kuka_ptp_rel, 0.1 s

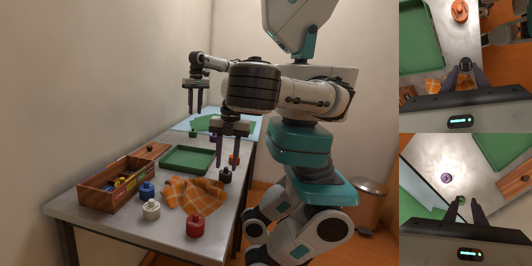R joints 103 45 -89 96 -80 99 -71, 476 -226 158, 0 0 -100, 84 54 0, 35. L joints 101 47 -101 137 -87 83 -12, 300 158 61, 0 0 -100, -98 18 0, 44. Torso joints 294. Base. Camera 310 847 396, 12 -94 -31, -99 -14 4

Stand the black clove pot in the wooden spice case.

L: PTP_REL {A1 -0.15, A2 0.07, A3 -0.15, A4 -0.02, A5 -0.27, A6 -0.10, A7 -0.07}
